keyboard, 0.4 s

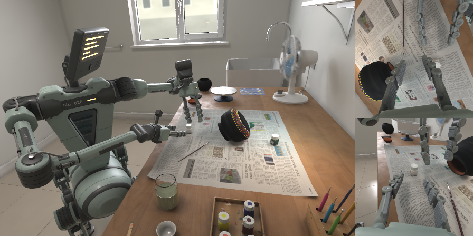R -27 471 902, 58 37 72, 75 9 -65, 58. L 52 418 914, 15 95 -27, -83 27 49, 47. Camera 1283, -3 41 91, 100 6 0

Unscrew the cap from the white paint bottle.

R> d12 f8 w16 k1 q3 l4 L> a18 f2 w39 i11 e11 j4
